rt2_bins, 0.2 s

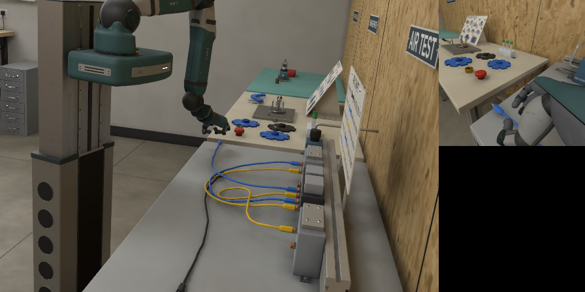R 157 501 51, -35 47 -81, 79 61 2, 14, tips 17 27 106, 17 68 107, 6 44 74. Base. Camera 978 -1271 582, -39 88 -28, 90 43 9

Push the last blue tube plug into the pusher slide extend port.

0 125 135 121 128 133 127 220 128 128 128 128 128 128 128 128 128 128 128 128
